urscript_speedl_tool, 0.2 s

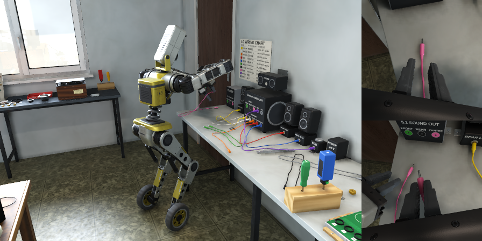R 240 519 2205, 44 82 37, 64 0 -77, 8. L 225 617 2305, 57 82 -8, -14 0 -99, 23. Base. Camera 698, -1 33 95, 100 4 0

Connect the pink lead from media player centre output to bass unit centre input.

speedl(in_tool([0.000, 0.000, 0.000, 0.00, 0.00, 0.00]), a=5) # right
rq_move(254) # right
speedl(in_tool([0.027, 0.000, 0.138, 0.24, 0.00, -0.35]), a=5) # left
rq_move(203) # left
set_base([0.000, 0.000, 0.00])
